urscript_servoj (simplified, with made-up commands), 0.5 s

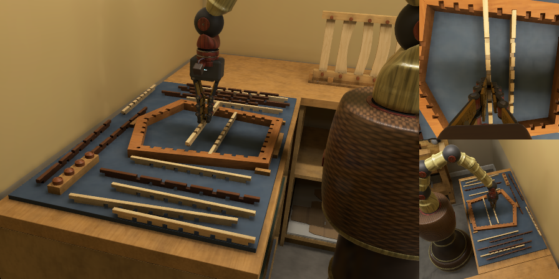R joints 2 21 35 94 0 29 83, 566 -21 77, 0 0 -100, -100 -8 0, 9. Torso joints 249. Base. Camera 181 1062 537, 29 -86 -42, -94 -34 4
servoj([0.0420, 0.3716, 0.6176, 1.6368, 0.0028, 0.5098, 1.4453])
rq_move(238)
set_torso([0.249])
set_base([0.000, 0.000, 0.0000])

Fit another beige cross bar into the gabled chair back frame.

servoj([0.0442, 0.3765, 0.6159, 1.6314, 0.0025, 0.5121, 1.4432])
rq_move(255)
set_base([0.000, 0.000, 0.0001])
